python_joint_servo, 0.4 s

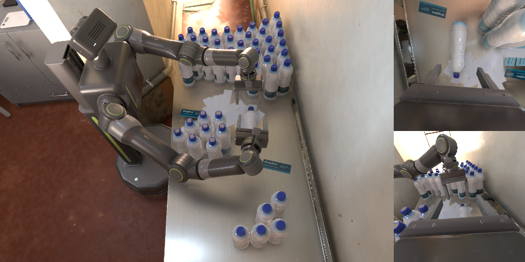R joints 59 42 56 111 -98 123, 657 -281 266, 13 96 -23, 99 -15 -7, 82. L joints 94 -11 23 29 -100 -64, 660 -125 169, 0 -27 -96, -99 16 -4, 87. Torso joints 555. Camera 572 -850 1151, -12 51 -85, 99 0 -14
right.servo_j([1.035, 0.736, 0.973, 1.929, -1.716, 2.147])
right.gripper.move(0.082)
left.servo_j([1.639, -0.191, 0.397, 0.507, -1.751, -1.126])
left.gripper.move(0.087)
torso.move(0.555)

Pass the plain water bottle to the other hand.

right.servo_j([1.037, 0.735, 0.968, 1.929, -1.718, 2.144])
left.servo_j([1.607, -0.217, 0.333, 0.505, -1.685, -1.145])
